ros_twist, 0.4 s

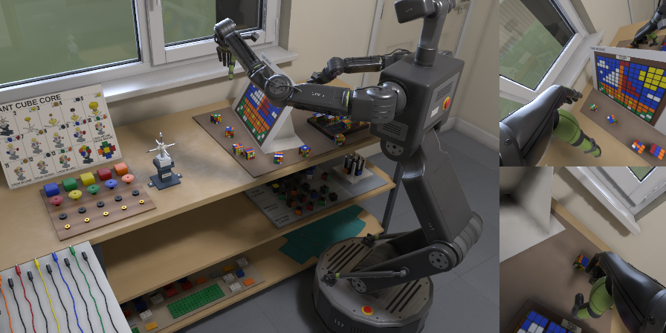R 572 -205 82, -1 1 -100, 97 -22 -1, 29, tips 16 17 107, 16 77 108, 6 44 74, -10 41 66, -21 39 60. L 652 254 338, 0 -1 -100, -67 74 -1, 96, tips 15 12 123, 21 -106 124, 4 -106 125, -13 -107 122, -28 -104 102. Base. Camera -529 1457 1086, 54 -61 -58, -73 -68 3

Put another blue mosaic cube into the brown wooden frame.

right_twist: {linear: {x: 0.185, y: -0.048, z: -0.039}, angular: {x: -0.01, y: 0.00, z: 0.08}}
right_gripper: {position: 0.029}
right_thumb: {thumb_x: 0.000, thumb_y: 0.000, thumb_z: 0.000}
right_index: {index_x: 0.000, index_y: 0.000, index_z: 0.000}
right_middle: {middle_x: 0.000, middle_y: 0.000, middle_z: 0.000}
right_ring: {ring_x: 0.000, ring_y: 0.000, ring_z: 0.000}
right_little: {little_x: 0.000, little_y: 0.000, little_z: 0.000}
left_twist: {linear: {x: 0.000, y: 0.000, z: 0.000}, angular: {x: 0.00, y: 0.00, z: 0.00}}
left_gripper: {position: 0.096}
left_thumb: {thumb_x: 0.000, thumb_y: 0.000, thumb_z: 0.000}
left_index: {index_x: 0.000, index_y: 0.000, index_z: 0.000}
left_middle: {middle_x: 0.000, middle_y: 0.000, middle_z: 0.000}
left_ring: {ring_x: 0.000, ring_y: 0.000, ring_z: 0.000}
left_little: {little_x: 0.000, little_y: 0.000, little_z: 0.000}
cmd_vel: {linear: {x: 0.000, y: 0.000}, angular: {z: 0.000}}
